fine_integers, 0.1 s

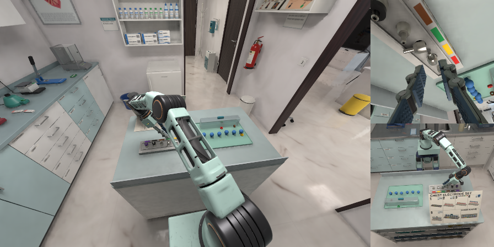R 570 156 962, -16 -55 -82, 96 -29 0, 26. Base. Camera 2 122 1572, 72 -11 -68, -16 -99 0
57016,15622,96194,21702,16055,-6765,2600,0,0,0

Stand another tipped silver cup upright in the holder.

56772,15094,95077,21704,16064,-6765,2601,-4,-1,0
